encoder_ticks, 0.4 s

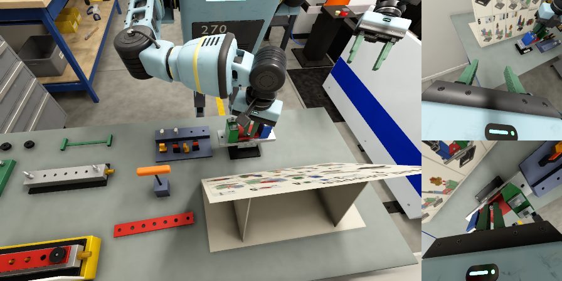R joints 109 9 -81 77 -96 98 95, 527 -2 105, 0 -1 -100, -46 -89 1, 8. L joints 79 106 -47 137 -76 40 0, 408 337 230, 64 -44 -64, -57 -82 0, 58. Torso joints 441. Base. Camera 858 -165 566, -56 9 -82, 12 99 2
3284,2146,1126,2929,958,3159,3134,8,2946,3252,1513,3605,1179,2505,2045,58,441,0,0,2048

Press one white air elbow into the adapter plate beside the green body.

3286,2146,1127,2929,960,3161,3135,23,2946,3252,1513,3605,1179,2505,2045,58,441,0,0,2048
